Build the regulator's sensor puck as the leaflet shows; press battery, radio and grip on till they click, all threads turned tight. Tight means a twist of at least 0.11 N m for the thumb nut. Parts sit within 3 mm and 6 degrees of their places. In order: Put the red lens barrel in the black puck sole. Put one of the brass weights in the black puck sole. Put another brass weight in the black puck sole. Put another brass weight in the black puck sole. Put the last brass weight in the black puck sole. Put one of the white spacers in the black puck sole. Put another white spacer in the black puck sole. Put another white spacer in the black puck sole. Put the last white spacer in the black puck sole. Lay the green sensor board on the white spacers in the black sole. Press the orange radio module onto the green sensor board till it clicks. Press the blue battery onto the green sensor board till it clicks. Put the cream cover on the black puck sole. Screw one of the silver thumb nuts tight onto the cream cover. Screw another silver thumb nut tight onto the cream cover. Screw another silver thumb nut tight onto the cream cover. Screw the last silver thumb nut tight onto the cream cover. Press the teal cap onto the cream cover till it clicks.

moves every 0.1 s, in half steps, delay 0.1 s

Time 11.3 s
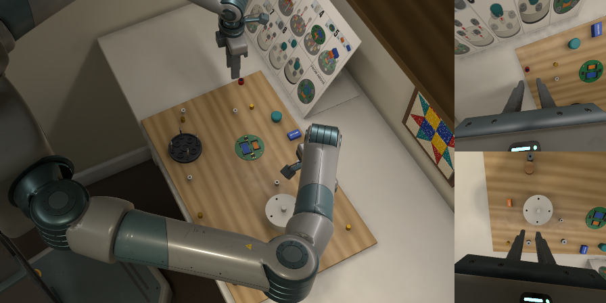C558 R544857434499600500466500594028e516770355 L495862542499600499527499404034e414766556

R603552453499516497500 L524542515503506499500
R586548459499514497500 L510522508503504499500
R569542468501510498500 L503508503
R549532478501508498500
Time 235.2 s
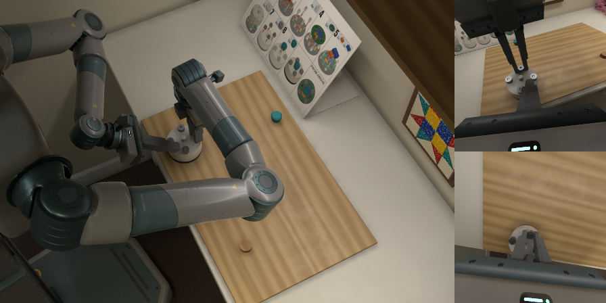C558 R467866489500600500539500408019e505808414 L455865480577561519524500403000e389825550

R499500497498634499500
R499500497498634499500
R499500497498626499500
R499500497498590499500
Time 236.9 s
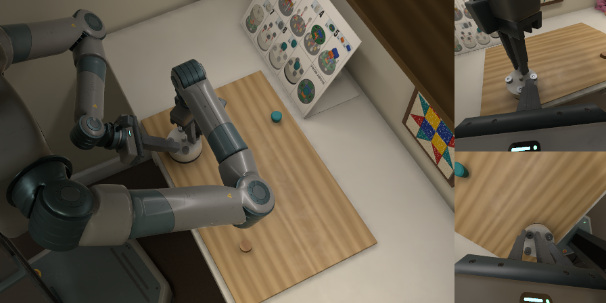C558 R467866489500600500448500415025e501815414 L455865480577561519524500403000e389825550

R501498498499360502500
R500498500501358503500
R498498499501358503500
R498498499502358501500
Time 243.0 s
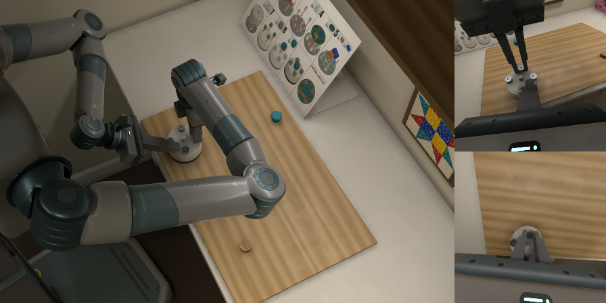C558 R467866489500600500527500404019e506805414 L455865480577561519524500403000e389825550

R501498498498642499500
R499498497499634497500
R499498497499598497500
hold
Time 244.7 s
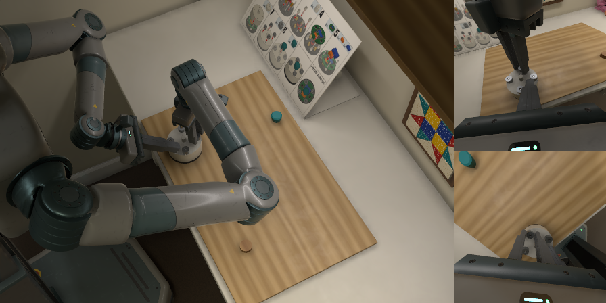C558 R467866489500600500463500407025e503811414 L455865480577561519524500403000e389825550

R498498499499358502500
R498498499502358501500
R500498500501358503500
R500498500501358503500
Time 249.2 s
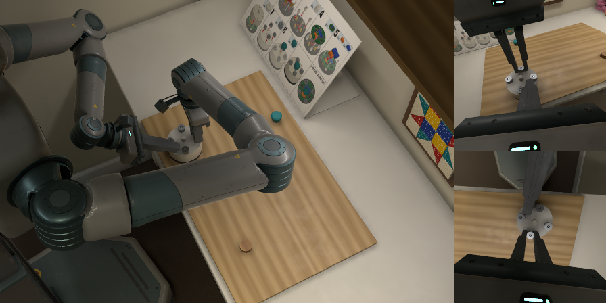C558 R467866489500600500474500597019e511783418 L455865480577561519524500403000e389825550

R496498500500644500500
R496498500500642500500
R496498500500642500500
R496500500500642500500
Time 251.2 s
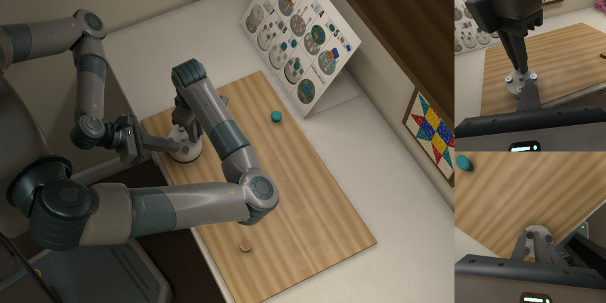C558 R467866489500600500445500417019e502814413 L455865480577561519524500403000e389825550

hold
hold
hold
R498498499500500500510
R498498499500500500506
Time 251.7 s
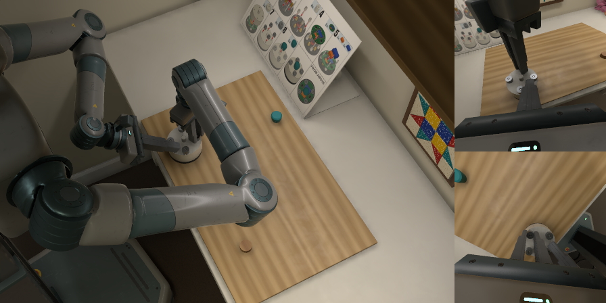C558 R467866489500600500438500422019e501814413 L455865480577561519524500403000e389825550

hold
hold
R498500499500474500500
R498500499500432500500
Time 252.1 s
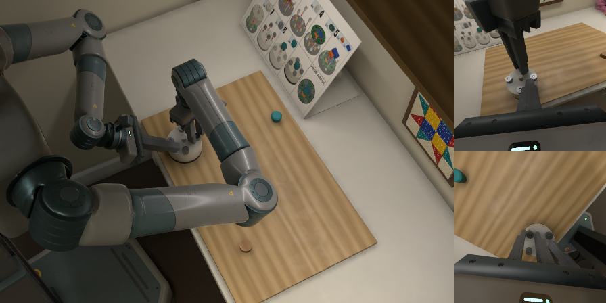C558 R467866489500600500438500422025e501814413 L455865480577561519524500403000e389825550

R498500499500392500500e519460505
R500498500500368500500
R501498498500360500500
R501498498499358502500
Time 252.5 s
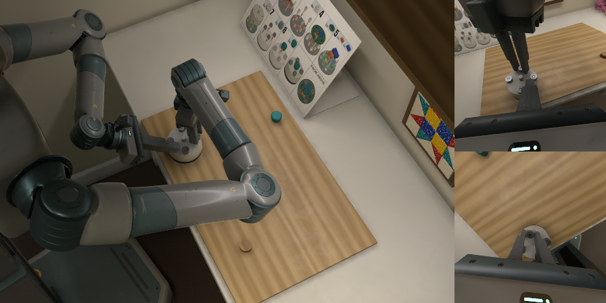C558 R467866489500600500481500402025e504809414 L455865480577561519524500403000e389825550

R499498497501358503500
R498498499501358503500
R500498500502358501500
R500498500500358500500
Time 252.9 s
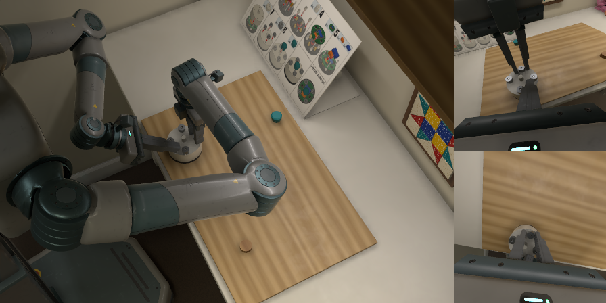C558 R467866489500600500558500419025e507802415 L455865480577561519524500403000e389825550

R498498499500358500500
R498498499499358502500
R498498499501358503500e511460506
R500498500501358503500
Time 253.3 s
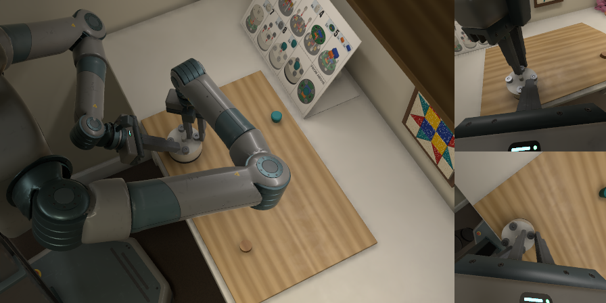C558 R467866489500600500599500486025e509796416 L455865480577561519524500403000e389825550

R501498498502358501500
R498498499500358500500
R499498497500358500500
R498498499500358500500
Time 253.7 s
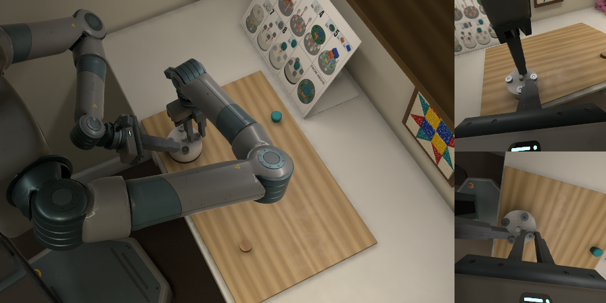C558 R467866489500600500579500561025e510790417 L455865480577561519524500403000e389825550

R498498499499358502500
R498498499499358502500
R498498499499358502500
R500498500500358500500e503468510
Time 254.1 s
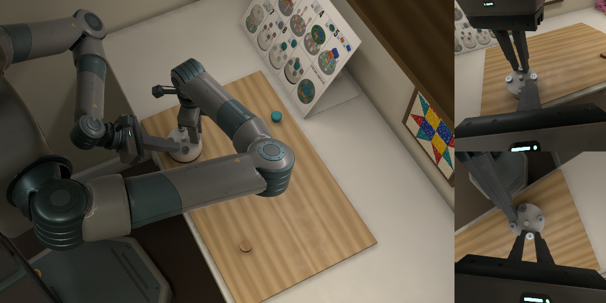C558 R467866489500600500510500599025e511785418 L455865480577561519524500403000e389825550

R500498500500358500500
R498498499500358500500
R498498499500358500500
R498500499499358502500
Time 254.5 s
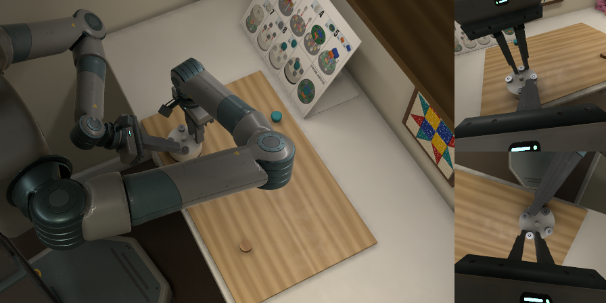C558 R467866489500600500435500576025e511780420 L455865480577561519524500403000e389825550

R500498500499358502500
R500498500499358502500
R498498499502382501500e499478508
R499498497502424501500
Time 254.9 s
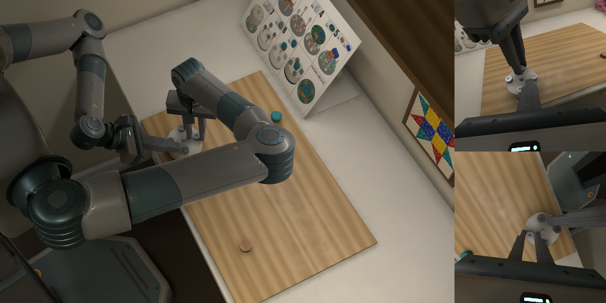C558 R467866489500600500400500506025e511777421 L455865480577561519524500403000e389825550

hold
hold
hold
hold
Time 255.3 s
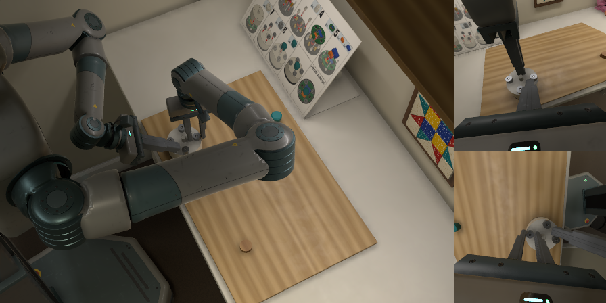C558 R467866489500600500404500473025e512774421 L455865480577561519524500403000e389825550

R498500499500500500489
hold
hold
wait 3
R498498499500508500500
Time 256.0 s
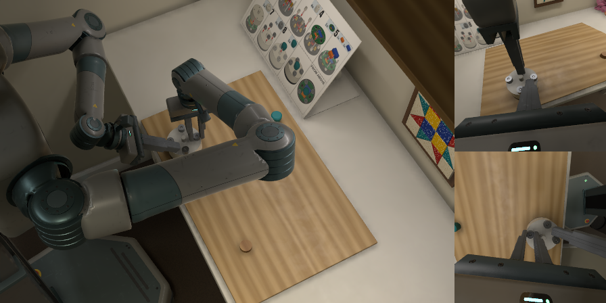C558 R467866489500600500404500473019e512774421 L455865480577561519524500403000e389825550

R498498499498544499494
R498498499498588499500
R498498499498622499500
R498498499501636498500
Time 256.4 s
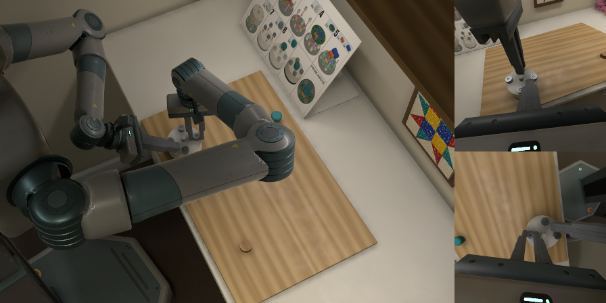C558 R467866489500600500400500501019e511775421 L455865480577561519524500403000e389825550

R498498499501640498500
R496498499501640498500
R496500499500640500500
R496500499500642500500e498526493
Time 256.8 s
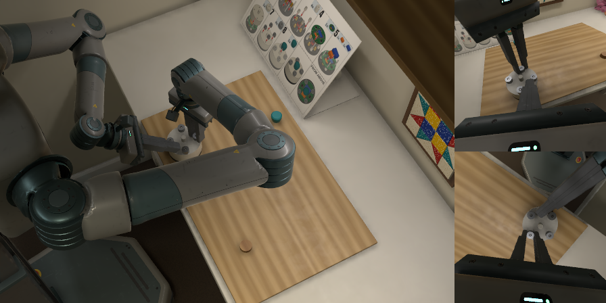C558 R467866489501600500430500571019e511780420 L455865480577561519524500403000e389825550

R496500499500642500500
R496498499500642500500
R496498499500642500500
R496498499500642500500
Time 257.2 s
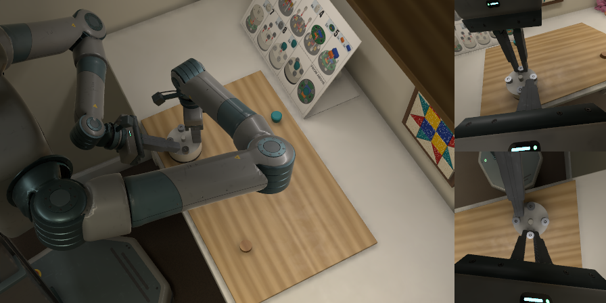C558 R467866489501600500503500600019e511784418 L455865480577561519524500403000e389825550

R496498500500642500500
R496498500500640500500
R496498500500640500500
R497498501500642500500
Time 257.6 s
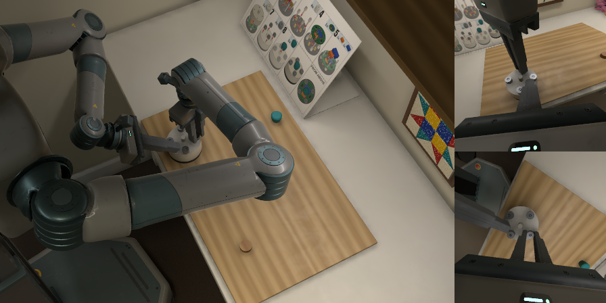C558 R467866489500600499573500568019e510789417 L455865480577561519524500403000e389825550

R498498499500642500500e495530492
R498498499501642498500
R498498499501642498500
R500498500501642498500
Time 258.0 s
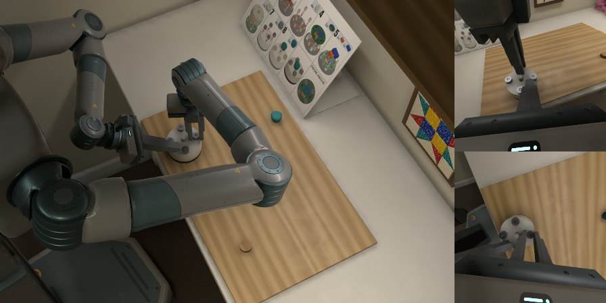C558 R467866489500600500600500494019e509794416 L455865480577561519524500403000e389825550

R500498500501642498500
R500498500501640498500
R501498498499640497500
R501498498498640499500
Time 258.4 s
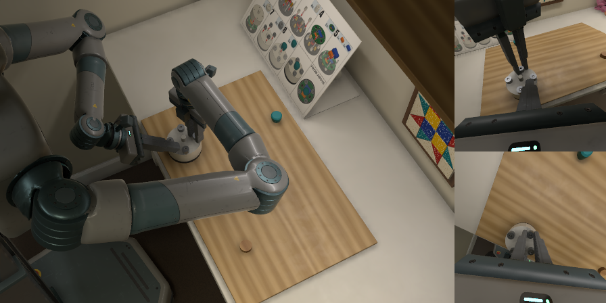C558 R467866489500600500566500425019e507801415 L454865480577561519524500403000e389825550

R501498498498642499500
R498498499500642500500
R498498499499642497500
R498498499499634497500e481538499
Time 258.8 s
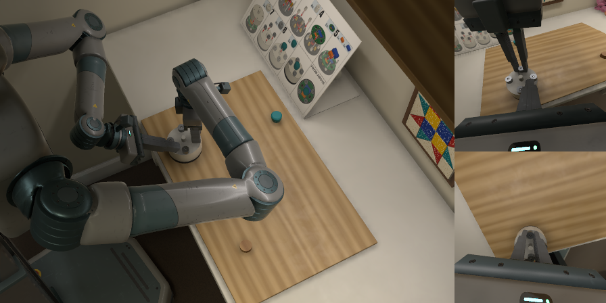C558 R467866489500600500492500400019e505808414 L455865480577561519524500403000e389825550

R498498499498598499500
R498498499500556500500
hold
hold
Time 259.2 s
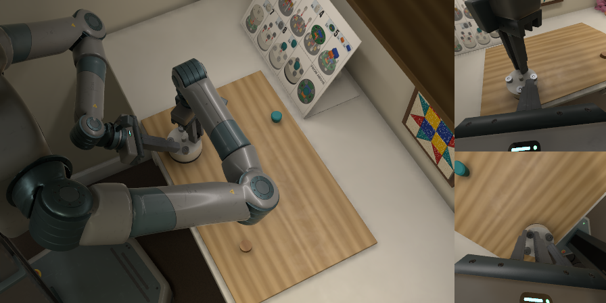C558 R467866489500600500443500418019e502813414 L455865480577561519524500403000e389825550

hold
hold
R498500499500524500500
R498500499500542500500
R498500499500542500500
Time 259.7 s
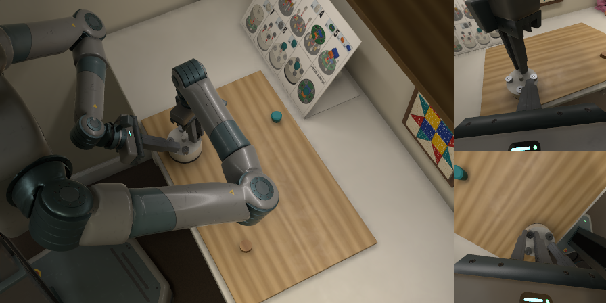C558 R467866489500600500438500422019e502813413 L455865480577561519524500403000e389825550

hold
hold
hold
hold
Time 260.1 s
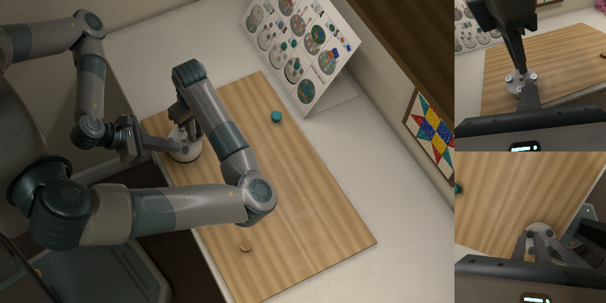C558 R467866489500600500427500432018e501815413 L455865480577561519524500403000e389825550

R499500497500502500510
R499500497500502500507
hold
hold
R500496500
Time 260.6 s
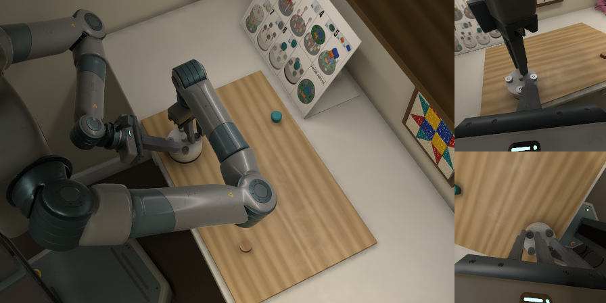C558 R467866489500600500426500432025e501815413 L455865480577561519524500403000e389825550

R500488500
R500478500
R498470499
R498468499
R504476501500496500500
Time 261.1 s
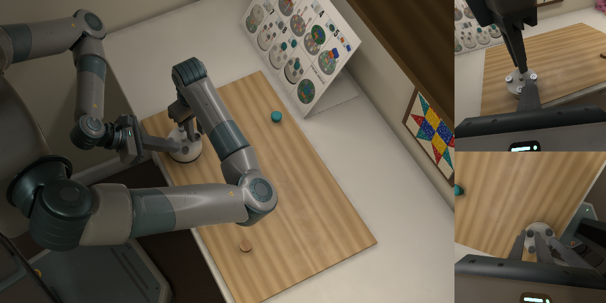C558 R467864489500600500426500432025e501814414 L455865480577561519524500403000e389825550

R513486505500494500522
R529496509500488500500
R546498515500482500500
R564500522500472500500
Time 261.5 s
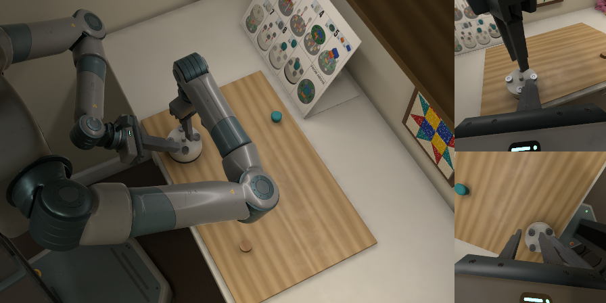C558 R469861490500600500428500430047e502812414 L455865480577561519524500403000e389825550

R581498530500464500500
R596498536500458500500
R607498540500454500500
R613502540501452498500
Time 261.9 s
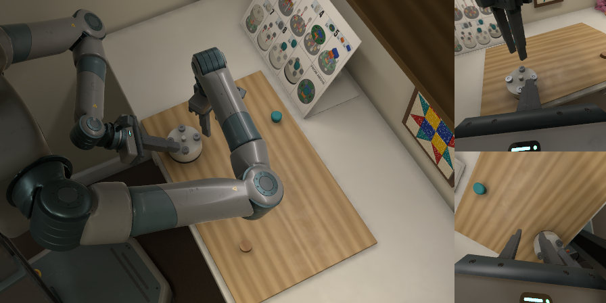C558 R481861494499600500442499418047e505807414 L455865480577561519524500403000e389825550

R614504543503452499500
R612510542503452499500
R612514542503452499500
R609520541503454499500
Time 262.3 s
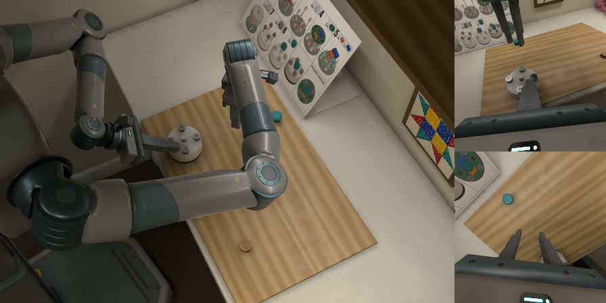C558 R500862501499600499466499406047e506801417 L455865480577561519524500403000e389825550

R601524538503456499500
R584524532503462499500
R569522526501470498500
R547518518501478498500
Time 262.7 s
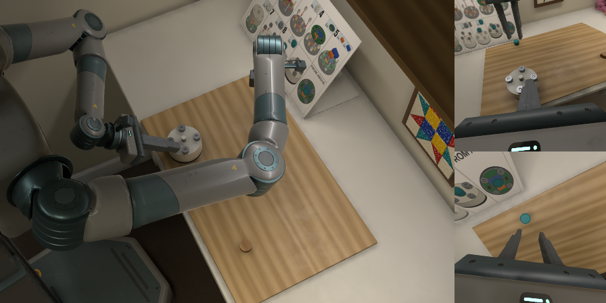C558 R517866508499600499491499400047e505797424 L455865480577561519524500403000e389825550

R532512512501486498500
hold
hold
hold
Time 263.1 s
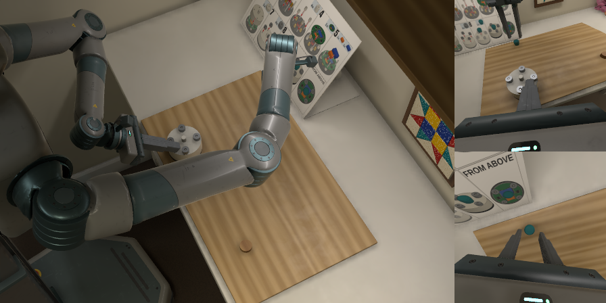C558 R524868511499600499501499400047e503796428 L455865480577561519524500403000e389825550

hold
R502508501
R504518501
R504532501
R502536501
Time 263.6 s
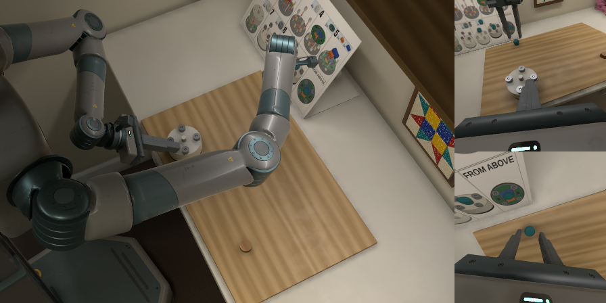C558 R524869511500600500502500400047e503796429 L455865480577561519524500403000e389825550

R500534500
R500526500
hold
R498506499
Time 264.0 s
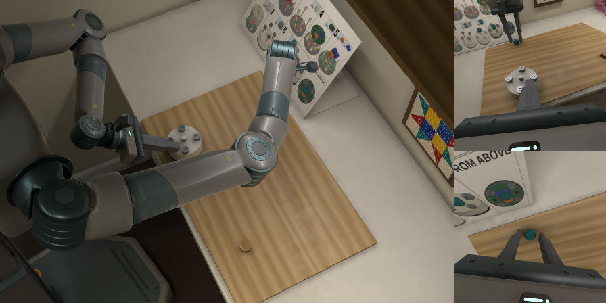C558 R525875511500600500501500400047e502798430 L455865480577561519524500403000e389825550

R498500499
R498498499501500498475
hold
hold
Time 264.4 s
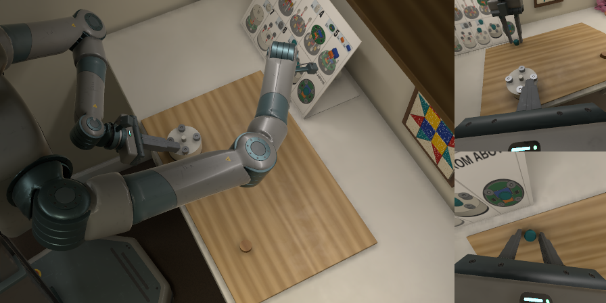C558 R525876511500600500501500400036e501799430 L455865480577561519524500403000e389825550

hold
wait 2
R499482497
R497464497
R493438497500498500500
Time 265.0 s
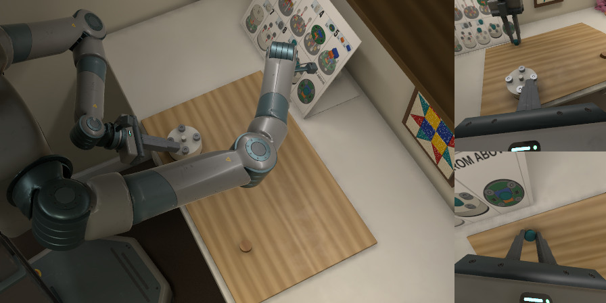C558 R525876511500600500502500400030e501799430 L455865480577561519524500403000e389825550

R485422494499494502500
R470418489499488502500
R453428482499482502500
R433454475500472500500
